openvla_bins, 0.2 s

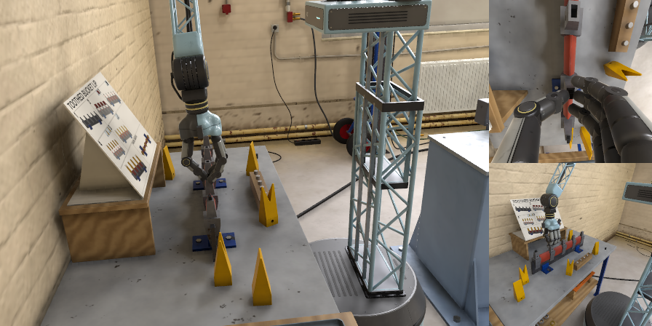R -102 26 1205, 12 92 37, 99 -15 4, 5, tips 0 -14 176, 30 9 177, 0 15 178, -30 6 177. Camera 660, -4 -93 -37

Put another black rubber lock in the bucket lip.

128 128 128 128 128 128 12 128 127 128 128 129 128 128 129 128 128 129 128
